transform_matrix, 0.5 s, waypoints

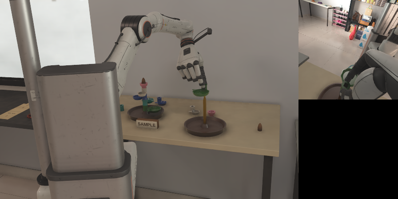R 469 -419 225, -11 -34 -93, -95 31 0, 10, tips 22 43 176, 22 84 178, 9 64 89, -14 61 79, -31 60 72. Camera -998 -198 668, 95 2 -32, 0 -100 -6
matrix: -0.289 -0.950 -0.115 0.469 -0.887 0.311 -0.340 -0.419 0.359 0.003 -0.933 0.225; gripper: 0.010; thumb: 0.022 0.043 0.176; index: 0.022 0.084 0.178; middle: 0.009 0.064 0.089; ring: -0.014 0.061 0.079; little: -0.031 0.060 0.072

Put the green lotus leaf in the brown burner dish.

matrix: -0.229 -0.968 -0.101 0.467 -0.911 0.250 -0.329 -0.421 0.344 0.017 -0.939 0.123; gripper: 0.000; thumb: 0.022 0.070 0.167; index: 0.026 0.059 0.168; little: -0.031 0.059 0.072
